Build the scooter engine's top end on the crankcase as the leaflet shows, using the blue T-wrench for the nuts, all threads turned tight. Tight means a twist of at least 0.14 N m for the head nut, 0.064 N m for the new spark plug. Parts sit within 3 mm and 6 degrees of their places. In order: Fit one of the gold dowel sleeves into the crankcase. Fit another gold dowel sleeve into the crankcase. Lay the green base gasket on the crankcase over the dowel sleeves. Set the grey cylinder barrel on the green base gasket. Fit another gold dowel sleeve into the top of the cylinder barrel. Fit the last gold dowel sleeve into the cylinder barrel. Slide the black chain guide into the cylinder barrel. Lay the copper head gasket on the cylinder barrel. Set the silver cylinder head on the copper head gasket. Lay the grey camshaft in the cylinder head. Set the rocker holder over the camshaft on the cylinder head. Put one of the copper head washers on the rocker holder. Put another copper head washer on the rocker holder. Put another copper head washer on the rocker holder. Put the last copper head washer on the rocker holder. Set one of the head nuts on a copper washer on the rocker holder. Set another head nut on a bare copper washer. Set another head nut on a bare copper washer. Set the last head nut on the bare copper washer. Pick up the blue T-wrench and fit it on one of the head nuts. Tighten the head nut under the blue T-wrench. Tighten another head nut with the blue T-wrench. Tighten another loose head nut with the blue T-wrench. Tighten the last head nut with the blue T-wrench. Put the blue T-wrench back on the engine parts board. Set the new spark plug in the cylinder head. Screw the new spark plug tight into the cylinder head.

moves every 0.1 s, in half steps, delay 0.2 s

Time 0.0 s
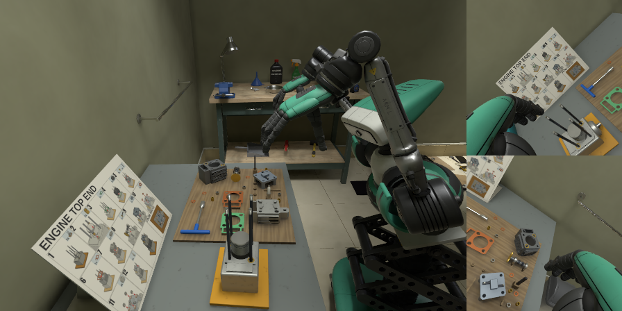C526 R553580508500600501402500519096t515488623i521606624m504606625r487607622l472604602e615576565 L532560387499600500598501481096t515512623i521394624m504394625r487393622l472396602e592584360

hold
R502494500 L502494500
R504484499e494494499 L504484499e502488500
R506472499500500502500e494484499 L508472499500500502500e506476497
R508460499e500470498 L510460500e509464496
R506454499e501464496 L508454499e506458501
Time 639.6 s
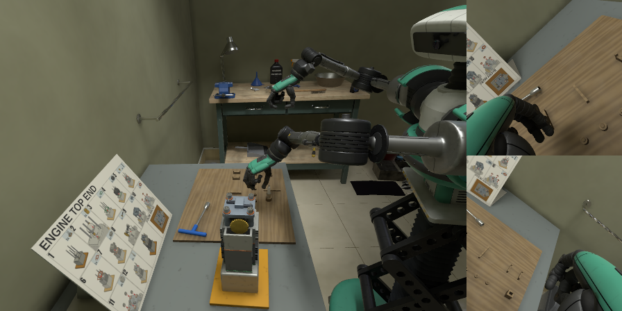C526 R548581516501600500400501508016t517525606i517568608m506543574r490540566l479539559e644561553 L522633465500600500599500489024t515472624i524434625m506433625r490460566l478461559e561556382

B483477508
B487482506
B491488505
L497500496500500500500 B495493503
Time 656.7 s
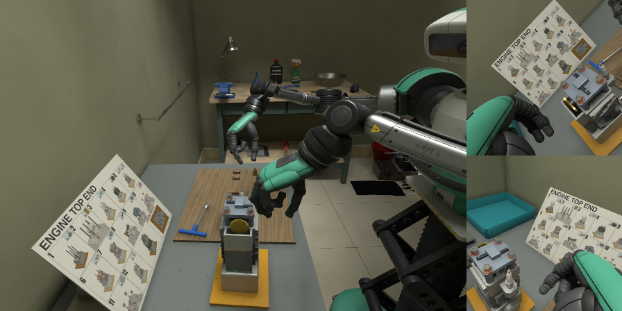C526 R505589418519589458408501461013t515527624i516567626m506543575r490540566l479539560e582571496 L518581352501600500597499476024t515472624i524434625m506433625r490460566l479461559e603546286

hold
hold
hold
hold
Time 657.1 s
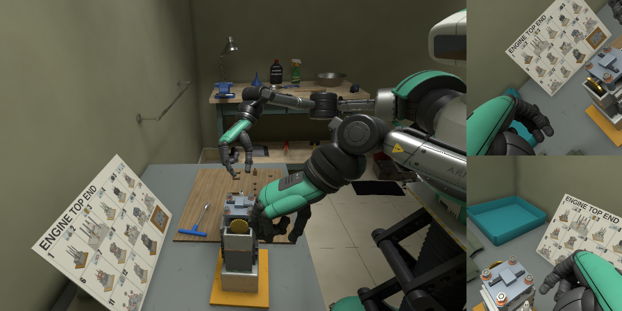C526 R503589410520589458409501458013t515527624i516567626m506543575r490540566l479539560e579571492 L518581344501600500598499478024t515472624i524434625m506433625r490460566l479461559e604546281

hold
hold
hold
hold
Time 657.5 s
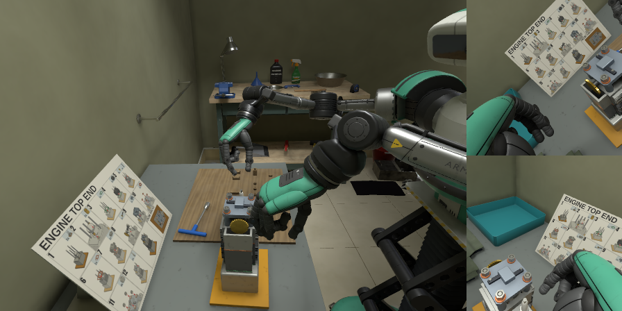C526 R502589410520589458409501459013t515527624i516567626m506543575r490540566l479539560e579571492 L518581344501600500598499478024t515472624i524434625m506433625r490460566l479461559e603546281

R501512506
R501526508
R500534508
R500530508498500500500
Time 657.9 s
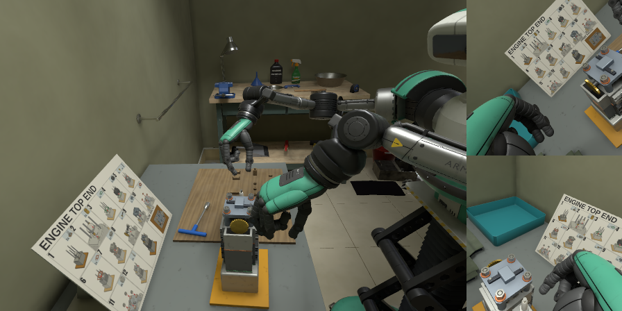C526 R503591411520588458409500459013t515527624i516567626m506543575r490540566l479539560e580573493 L518581345501600500598499478024t515472624i524434625m506433625r490460566l479461559e603546282

R501518508
hold
hold
hold
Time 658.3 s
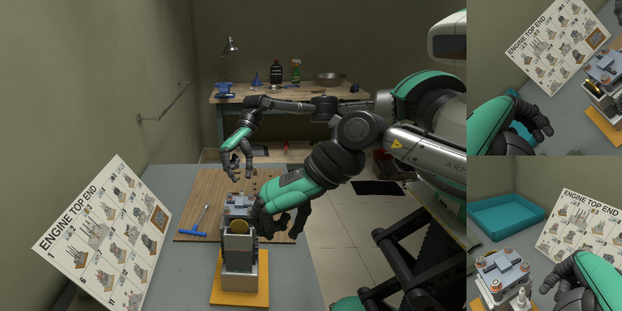C526 R503596413520588457409500459013t515527624i516567626m506543575r490540566l479539560e581575494 L518581345501600500598499478024t515472624i524434625m506433625r490460566l479461559e603546282

hold
hold
R500498498
hold
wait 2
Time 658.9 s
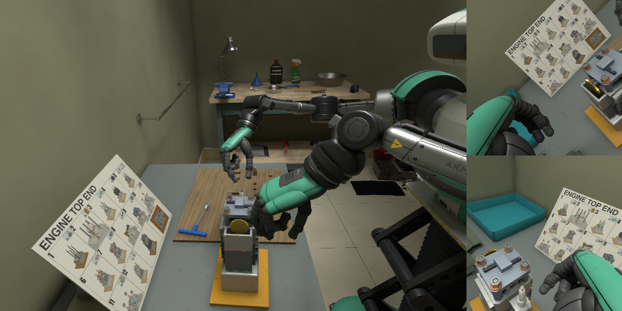C526 R503596412520588457409500459013t515527624i516567626m506543575r490540566l479539560e581575493 L518581345501600500598499478024t515472624i524434625m506433625r490460566l479461559e603546282

R501514496
R500530490
R501540485
R501542484
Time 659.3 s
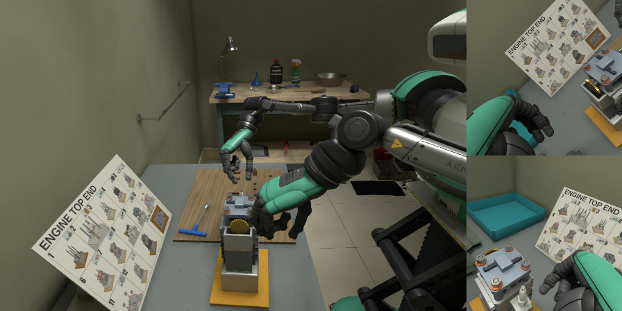C526 R503599411520588457409500458013t515527624i516567626m506543575r490540566l479539560e581576493 L518581345501600500598499478024t515472624i524434625m506433625r490460566l479461559e603546282

R501538484
R499526484
R499520482
R498516480
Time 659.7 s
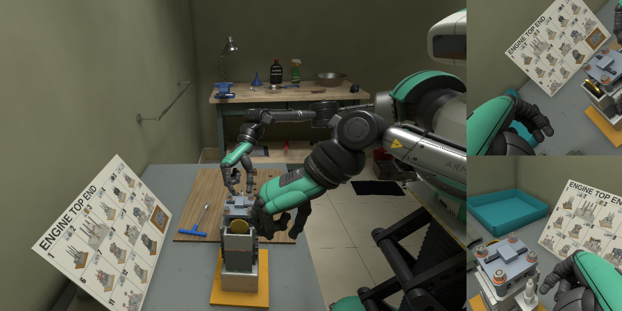C526 R503607408520588457409500458013t515527624i516567626m506543575r490540566l479539560e581580491 L518581345501600500598499478024t515472624i524434625m506433625r490460566l479461559e603546282

R498514480
R499512482
R500508490
hold
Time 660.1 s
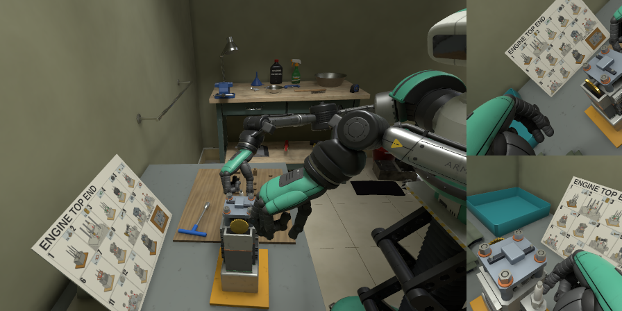C526 R503610404520588457409500458013t515527624i516567626m506543575r490540566l479539560e580581488 L518581345501600500598499478024t515472624i524434625m506433625r490460566l479461559e603546282

hold
hold
R500498500500498500500t500505500i500495500
R498498500
R498498500500504500500t500505500i500494500
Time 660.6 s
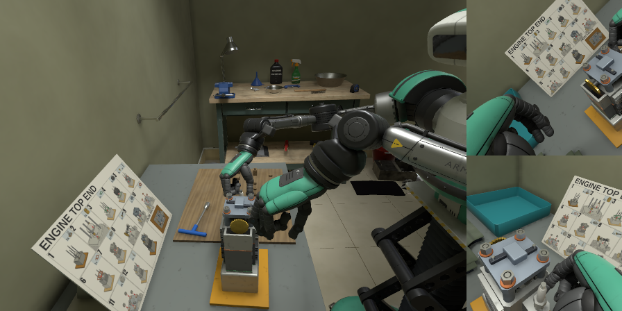C526 R503611403520588457409500458012t515528624i516566626m506543575r490540566l479539560e580581488 L518581345501600500598499478024t515472624i524434625m506433625r490460566l479461559e603546282

R502498500502514500500t500503499i500496499
R506500501502542498500t501513496i502486495m500500497r500500498l500500498e512518512
R509502502502572498500t502518494i503481493r500500497e518536509
R511502502502588498500t503519493i504479492m500500497r500500497l501500497e509530496
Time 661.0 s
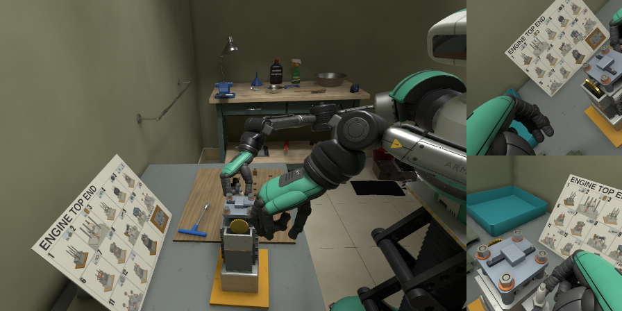C526 R502610403517588456406501466004t515532624i516561625m506543575r490540566l479539560e580581489 L518581345501600500598499478024t515472624i524434625m506433625r490460566l479461559e603546282

R512502498500596500500t503520493i504478491m500500497r500500497
R509500496500596502500t502517494i502480492m500500497r500500497l501501498
R509500494500590500500t502515495i499481492m500500497l500500498
R505500495502564500500t501507498i499492497m500499500r499500500l500500499
